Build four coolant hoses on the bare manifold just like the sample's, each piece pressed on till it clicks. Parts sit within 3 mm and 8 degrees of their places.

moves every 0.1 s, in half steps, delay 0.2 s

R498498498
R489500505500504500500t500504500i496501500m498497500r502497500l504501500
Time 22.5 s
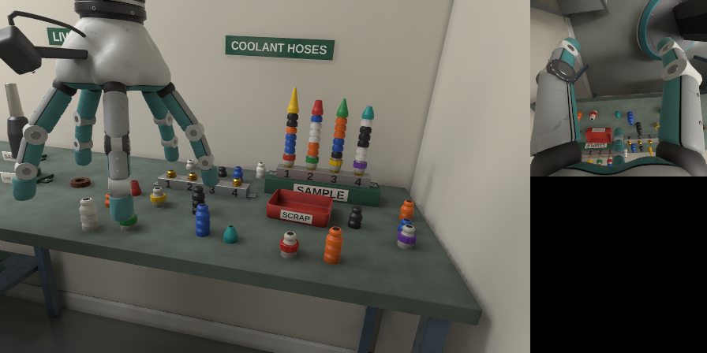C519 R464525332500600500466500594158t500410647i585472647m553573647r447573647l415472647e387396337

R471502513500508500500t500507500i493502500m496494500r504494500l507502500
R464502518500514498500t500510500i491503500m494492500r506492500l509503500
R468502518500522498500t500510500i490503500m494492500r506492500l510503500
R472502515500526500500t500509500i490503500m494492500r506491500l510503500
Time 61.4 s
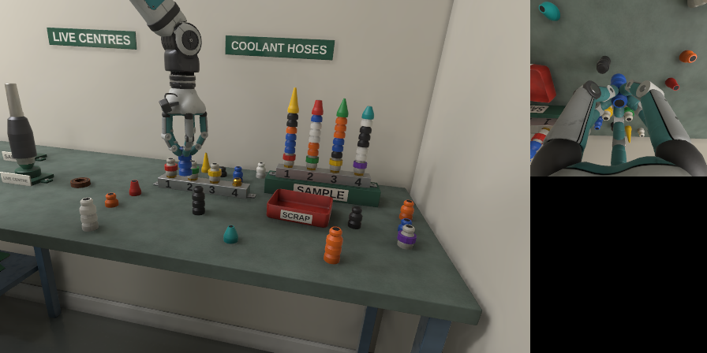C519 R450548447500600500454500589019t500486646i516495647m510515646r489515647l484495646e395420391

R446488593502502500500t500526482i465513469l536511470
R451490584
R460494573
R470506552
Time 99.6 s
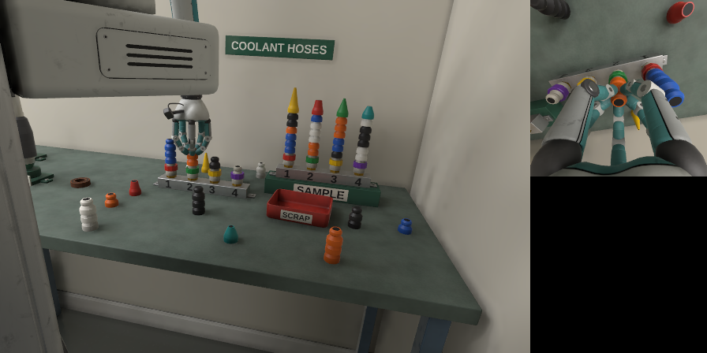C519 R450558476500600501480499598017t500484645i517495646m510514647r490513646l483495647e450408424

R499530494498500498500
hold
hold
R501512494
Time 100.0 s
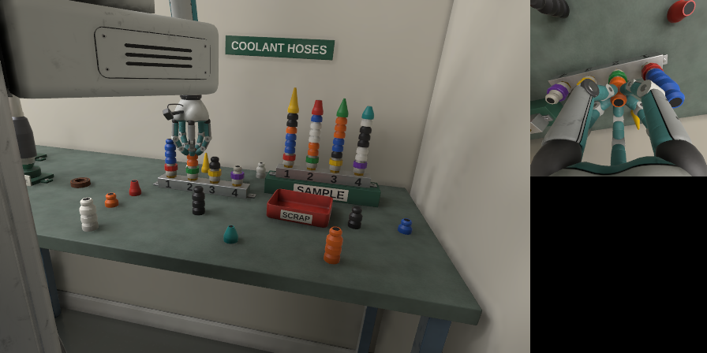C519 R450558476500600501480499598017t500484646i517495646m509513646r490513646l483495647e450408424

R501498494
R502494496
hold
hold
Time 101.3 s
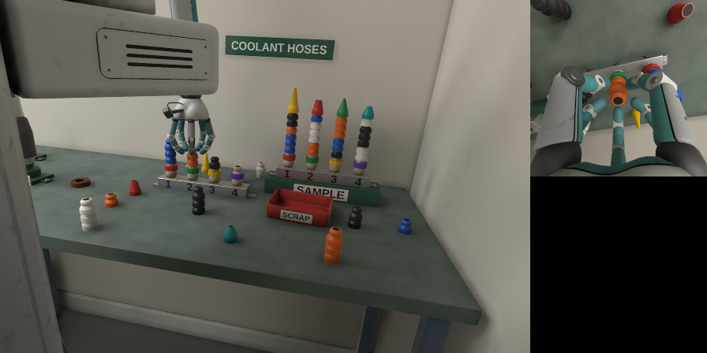C519 R450557476500600500480500598047t500467644i530490646m518525646r482525645l470491646e450407423

Ri499500500l501500500
hold
hold
R502476498t500503500i497501500m498498500r502498500l503501500
R506456501t500507497i490503496m493491496r506492496l509503496
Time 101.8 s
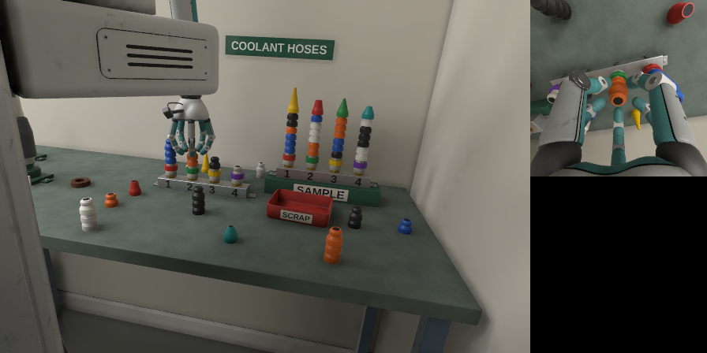C519 R450557476500600500480500598046t500469647i530490647m518525647r482525646l471490646e450407423

R526454513500502500500t500501500i499500500m499499500r500499500l501500500
R548466529500504500500t500502499i497501499m498497499r502497499l503501499
R568490545500506500500t500510496i487504494m492489493r508489494l513504494
R579516553500510500500t500499501i501500501m501502501r499501501l498500501
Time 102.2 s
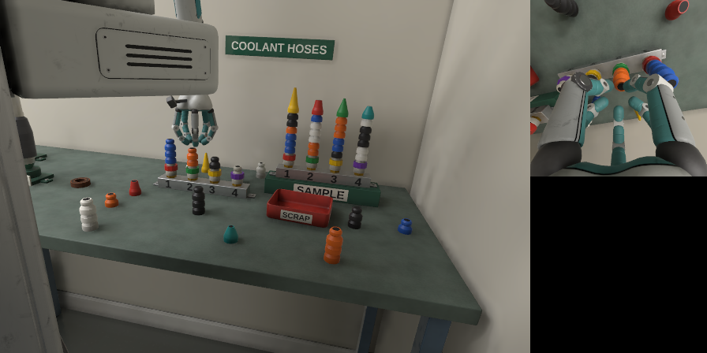C519 R455549480500600500481500598038t500473646i525492646m515521646r484522645l475492645e453404420

R583530557500510500500i504499502
R581534555502510500500r495507504
R581536553502510500500
R581536553502510500500
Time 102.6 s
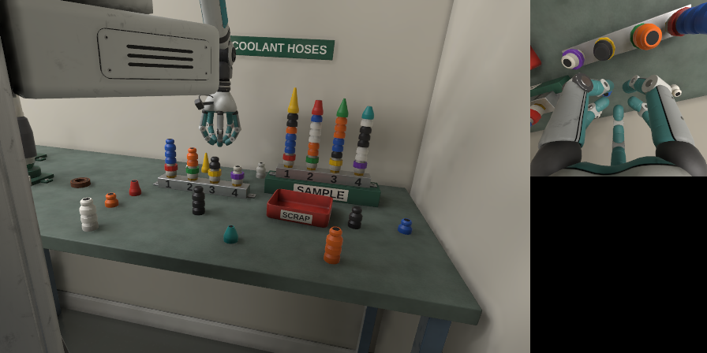C519 R473555492500600500488500599038t500473646i525492646m515521646r484521646l475492646e462414426

R581536553502510500500
R580534551502510498500
R572532546500510498500
R561530539
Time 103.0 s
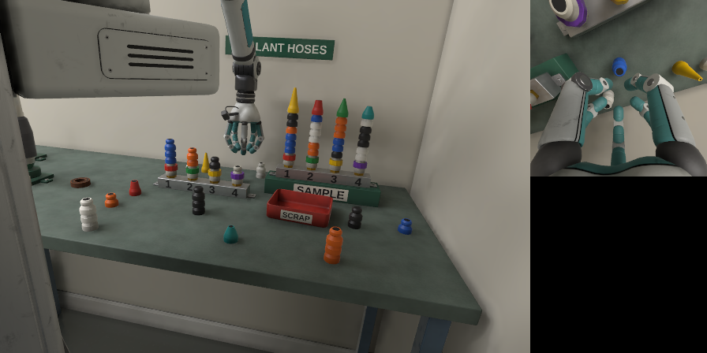C519 R491563504500600500496500600040t500472647i526492646m516522647r484522646l473492646e472431432

R544530529502504500500
R528526517
R513514505
R504502500
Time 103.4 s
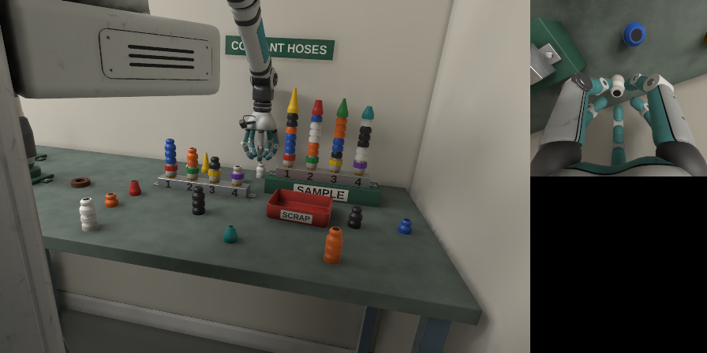C519 R501570512500600499500501600040t500472647i526492646m516523647r484522646l473492646e477445434

hold
hold
R500524496t500502500i499500500m499499500r501499500l501500500
R500544496t500505500i496501500m497496500r503497500l504501500
R500532496t500505500
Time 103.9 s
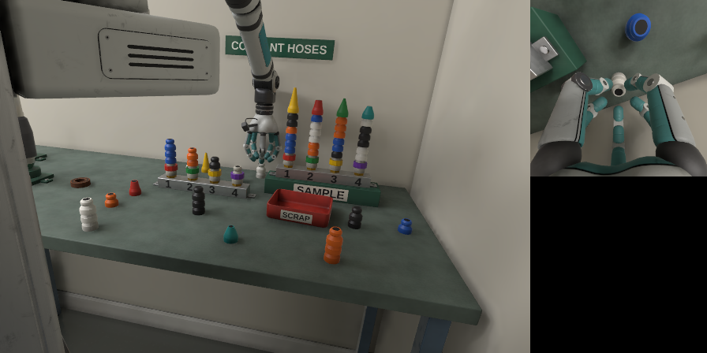C519 R502571512500600500500500600040t500472647i526492646m516523647r484522646l473492646e477447435

R500506498t500505500i496501500m497496500r503496500l504501500
Rt500505500i496502500m497496500r503496500l504501500
Rt500505500i496502500m497496500r503496500l504501500
Rt500505500i495502500m497495500r503496500l504501500
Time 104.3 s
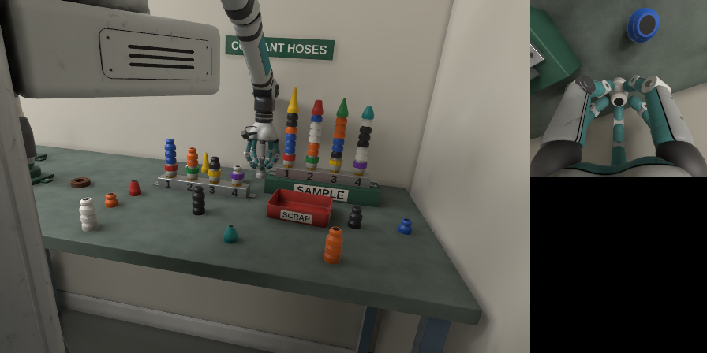C519 R502577512500600500500500600030t500478647i522493646m513519647r487519646l477493646e477451435

R500498498t500505500i495501500m497495500r503496500l504501500
Rt500501500i495501500m500499500r500499500l504501500
Rt500500499i499500500m500500499l504502500
Rt500510495i489504494m492489493r508490494l510503495
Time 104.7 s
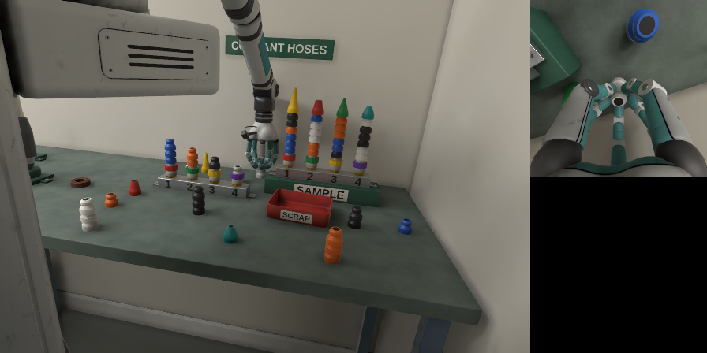C519 R502577512500600500500500600022t500482648i518494647m511515648r489516647l481494647e477451435

Rt500525485i470510478m480472477r520473478l529509479
Rt500535473i457514458m472462457r527463458l541513459
Rt500536470i456514453m471461451r528461452l543514454
R500494496l543515454
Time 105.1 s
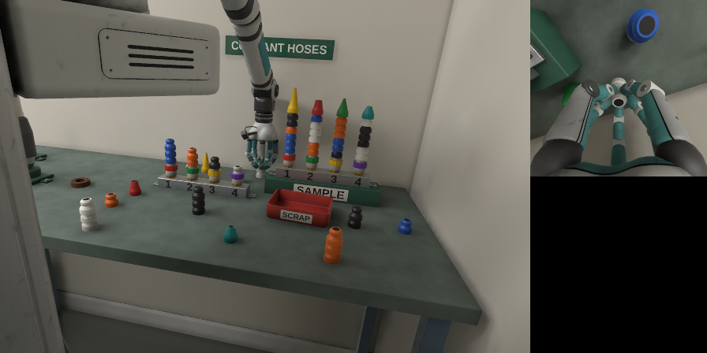C519 R502577512500600500500500600018t500484646i516495646m510514647r490514646l483494646e477451435

R499476494
R497458488m472461452
R489450471500498500500
R480452452500496500500
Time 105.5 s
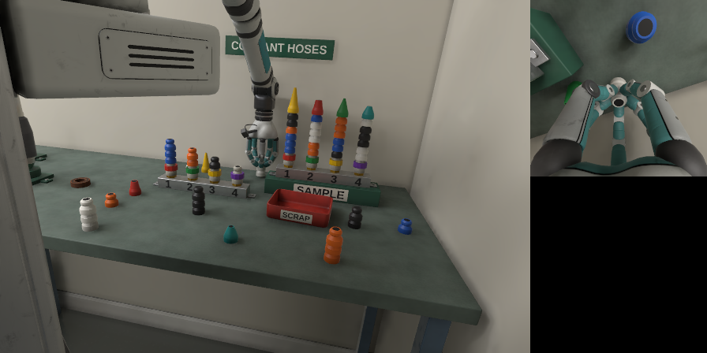C519 R501573511500600500500500600018t500485646i516495646m510514646r490514646l484494646e477446435

R474452435500492500500
R469452421500488500500
R468450417500486500500
R468450419498486500500
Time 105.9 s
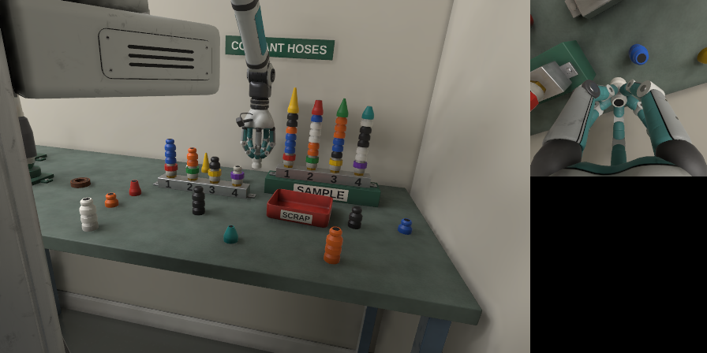C519 R496563498500600501494499600018t500485646i516495646m510514646r490514646l484494646e475426430

R468452419498486500500
R468456419498486500500
R469466423498488500500
R472480431500492500500
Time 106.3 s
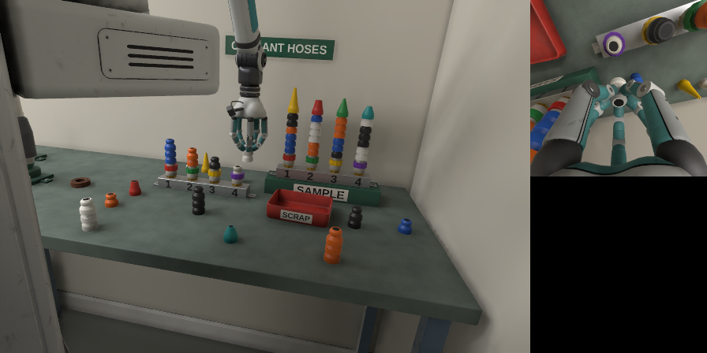C519 R489553481500600501483500599018t500485646i516495646m510514646r490514646l484494645e471409421

R480500448500494500500
R488514465
R494512483t500535471i456514452l542516455
R497504494498500502500
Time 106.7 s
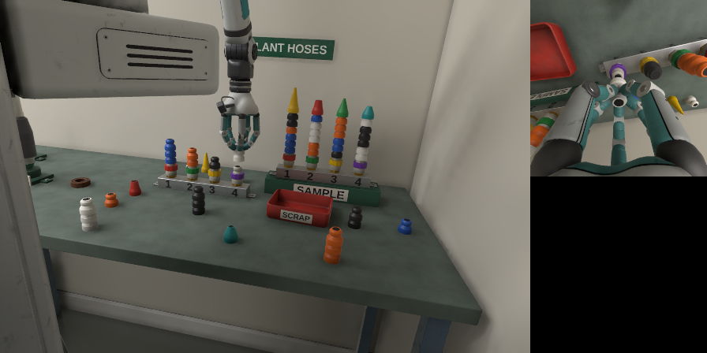C519 R484552469501600501478500598017t500485646i516495646m510514646r490514646l484494645e469403417

hold
R502498496500500500500
hold
R500496498
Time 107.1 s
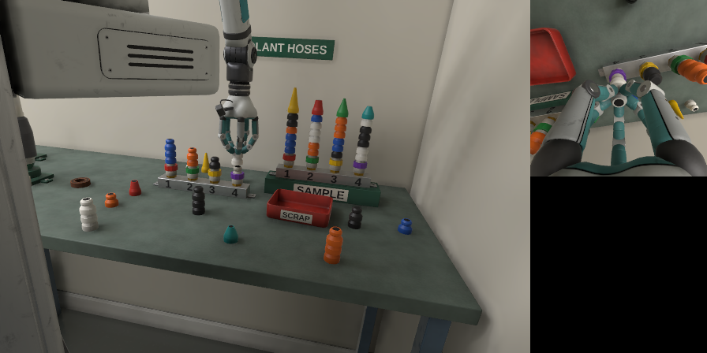C519 R484553469500600500478500598018t500485646i516495646m510514646r490514646l484495645e469403417

hold
hold
R502510496
R502520496
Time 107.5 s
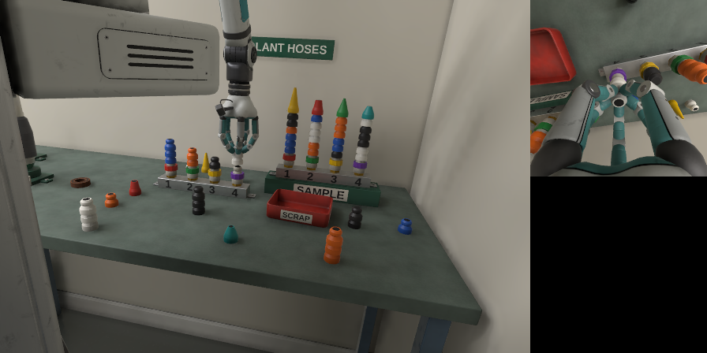C519 R484553469500600500478500598018t500485646i516495646m510514646r490514646l484495645e469403417

R502520498
R502516498
R500514496
R500514496
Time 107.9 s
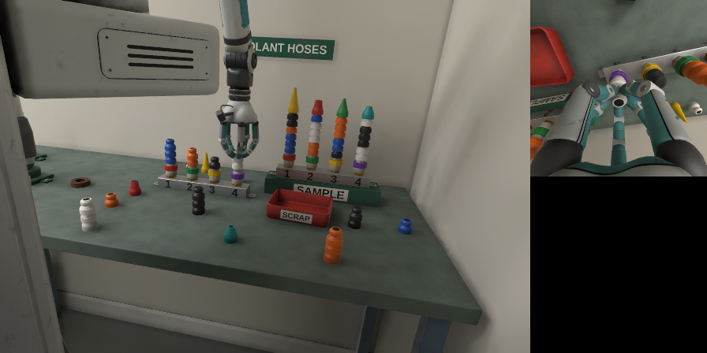C519 R484557469500600500478500598018t500485646i516495646m510514646r490514646l484495645e470406419

R499522494
R499530494
R500532496t500535470i456514453l543515456
hold
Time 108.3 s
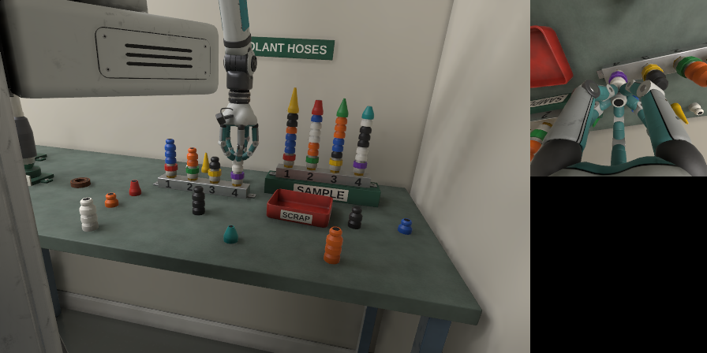C519 R484558469500600501478499598017t500485646i516495646m510514646r490514646l483494645e470407420

hold
R502514496
R502498496
R500494496
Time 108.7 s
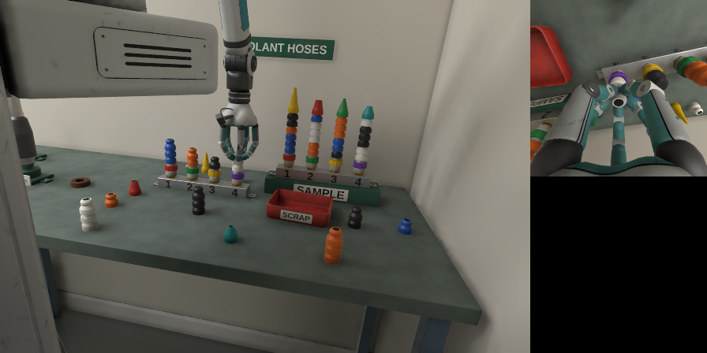C519 R484558469500600501478499598017t500485646i516495646m510514646r490514646l484494645e470407420

hold
hold
Rt500507492i485505487m489485486r510486487l515505488
Rt500487496i509497499m506508499r494508499l491497499
Rt500487496
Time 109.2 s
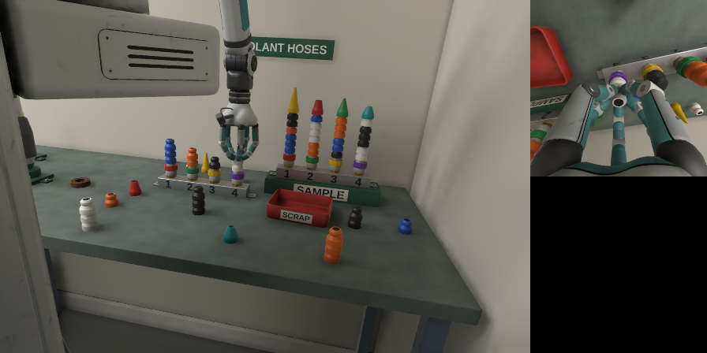C519 R484558469500600501479499598018t500484646i516495646m510514646r490514646l483494645e470407420

Rt500487495i510498499m505508499r495508499l490498499
Rt500489502i512497500m507511501r493510501l488497500
Rt500496505i508498502m504506502r496505502l493498502
Rt500500505i504498502m503503502r498503502l497499502
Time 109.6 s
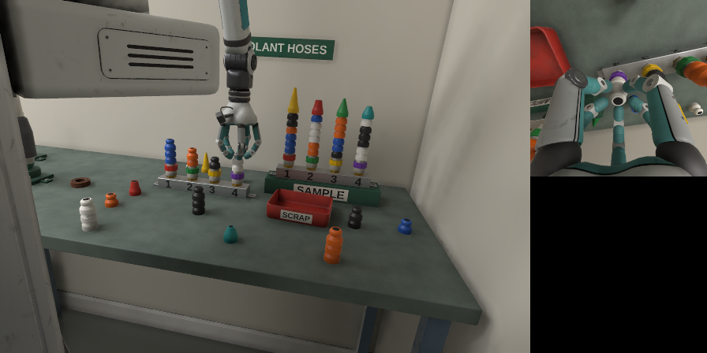C519 R484557469500600500478500598041t500469641i525492644m515522644r484522644l473491644e470406419

Rt500503503i500500502l500500502
Ri499500501l502501501
Rr500499500
hold
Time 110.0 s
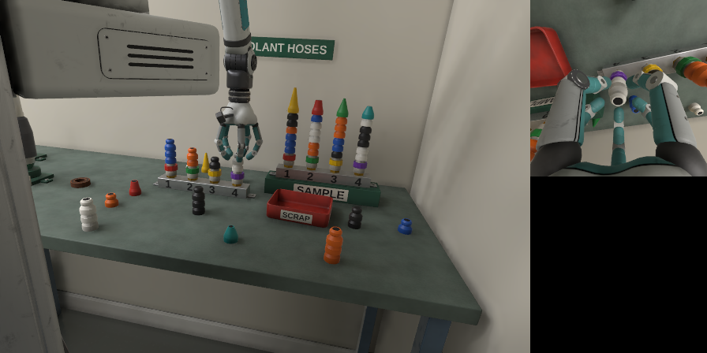C519 R484557469500600500478500598046t500469647i529490647m518525646r482525646l471491646e470406419

hold
R502478498t500502500i498501500m499499500r501499500
R500458502t500503499i496501499m498497499r502497499l503501499
R498454520500498500500t500512495i483506493m490486493r510486493l516505493
R497466545500496500500t500501500i499500500m499499500r501499500l502500500
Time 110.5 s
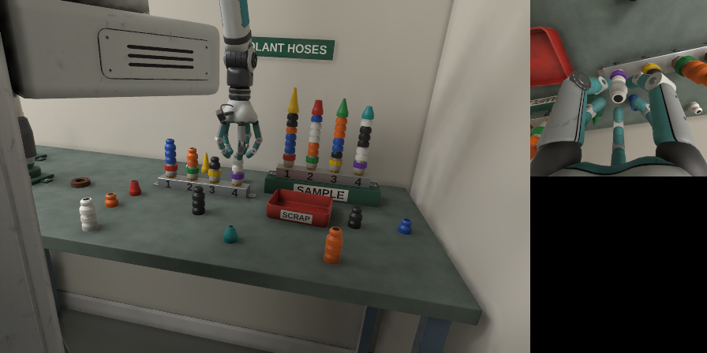C519 R484553469500600500478500598043t500471646i528491646m518524646r482524646l472491646e469404417

R496492569500492500500t500506498i492503497m495494497r505494497l507502497
R495518581500490500500t500495503i507498504m504506504r496506504l493498504
R495544575500490500500
R495562561502490500500
